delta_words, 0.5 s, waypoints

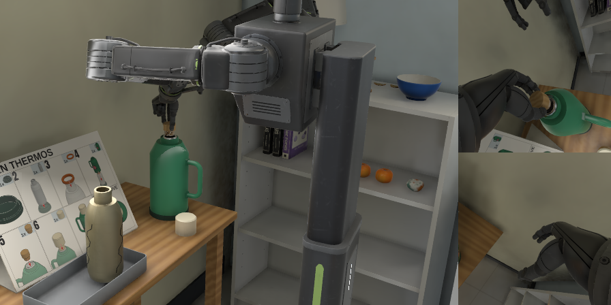R -105 485 1868, 1 100 0, -83 1 55, 68, tips 12 -1 105, 20 79 105, 5 80 105, -8 34 55, -18 33 50. L -153 546 1687, 0 100 -1, 37 -1 -93, 29, tips 13 -17 104, 20 -59 105, 5 -59 105, -8 -36 47, -18 -35 43. Base. Camera 828, 1 35 94, 100 -4 0

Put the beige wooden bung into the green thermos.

R right 0 close 1t500500500i500500500m500500500r500500500l500500500 L down 10 tipaway 0 close 15t501484496i499507498m501508498r500500500l500500500 B500500500
